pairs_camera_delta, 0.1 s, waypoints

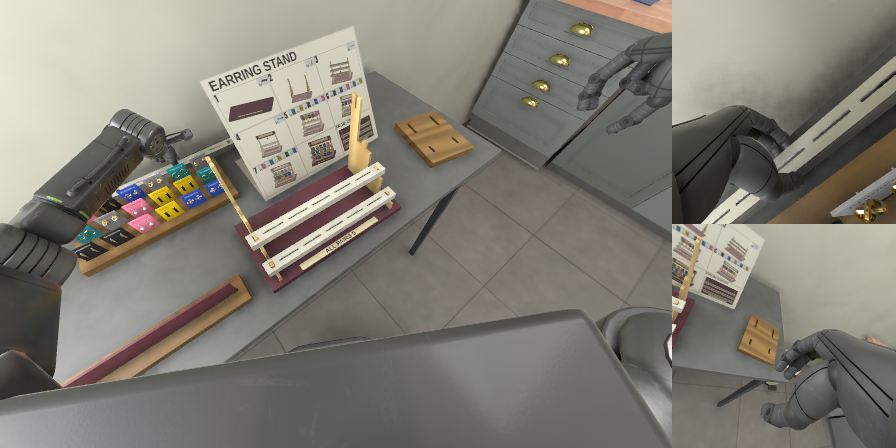R 352 -146 325, 0 51 86, -15 -85 50, 36, tips 13 15 104, 20 63 105, 5 63 105, -9 34 56, -18 32 50. L -440 -163 683, 0 51 86, 60 69 -41, 21, tips 13 -22 104, 20 -56 105, 5 -56 105, -8 -34 49, -18 -33 45. Base. Camera 1298, 0 -51 -86

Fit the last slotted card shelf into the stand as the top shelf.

R: position x=+0 y=-1 z=+0 rotation rx=-0.2 ry=-0.2 rz=+0.0 grip=+1 thumb thumb_x=+0 thumb_y=-1 thumb_z=+0 index index_x=+0 index_y=+1 index_z=+0 middle middle_x=+0 middle_y=+0 middle_z=+0 ring ring_x=+0 ring_y=+0 ring_z=+0 little little_x=+0 little_y=+0 little_z=-1 | L: position x=+0 y=+0 z=+0 grip=-14 thumb thumb_x=+4 thumb_y=-30 thumb_z=-13 index index_x=-2 index_y=+16 index_z=-5 middle middle_x=+0 middle_y=+15 middle_z=-6 ring ring_x=+0 ring_y=+0 ring_z=-1 little little_x=+1 little_y=+1 little_z=+1 | base forward=+0 left=+0 turn_left=+0.0
